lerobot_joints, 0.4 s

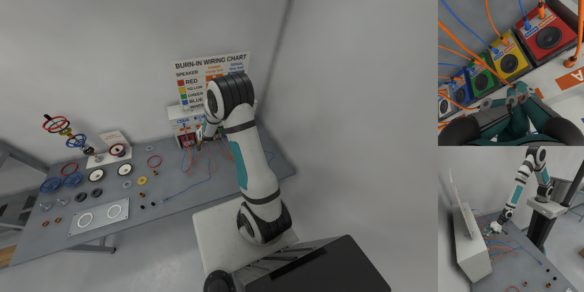R joints -6 38 117 20 -20 -13, 686 42 170, 70 -4 -72, 72 -1 70, 35, tips 0 40 58, -14 9 69, 11 14 147, -11 16 146, 11 0 74. Torso joints 780. Base. Camera 13 163 918, 57 -20 -80, -33 -94 0
{"j1.pos": -6.4, "j2.pos": 38.0, "j3.pos": 117.2, "j4.pos": 19.7, "j5.pos": -20.2, "j6.pos": -13.4, "grip.pos": 22, "thumb_x.pos": 0.0, "thumb_y.pos": 40.5, "thumb_z.pos": 57.6, "index_x.pos": -14.0, "index_y.pos": 9.1, "index_z.pos": 68.8, "middle_x.pos": 10.9, "middle_y.pos": 13.6, "middle_z.pos": 147.4, "ring_x.pos": -10.9, "ring_y.pos": 15.8, "ring_z.pos": 146.1, "little_x.pos": 10.8, "little_y.pos": 0.2, "little_z.pos": 73.6, "t1.pos": 780.0, "forward.pos": 0.0, "left.pos": 0.0, "turn_left.pos": 0.0}

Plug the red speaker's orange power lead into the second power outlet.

{"j1.pos": -6.4, "j2.pos": 37.9, "j3.pos": 117.0, "j4.pos": 20.0, "j5.pos": -19.5, "j6.pos": -13.7, "grip.pos": 7, "thumb_x.pos": 0.0, "thumb_y.pos": 38.0, "thumb_z.pos": 79.9, "index_x.pos": 5.9, "index_y.pos": -2.1, "index_z.pos": 23.6, "middle_x.pos": 3.0, "middle_y.pos": 7.4, "middle_z.pos": 144.1, "ring_x.pos": -2.1, "ring_y.pos": 7.6, "ring_z.pos": 142.6, "little_x.pos": -4.7, "little_y.pos": 4.8, "little_z.pos": 19.5, "t1.pos": 780.0, "forward.pos": 0.0, "left.pos": 0.0, "turn_left.pos": 0.0}
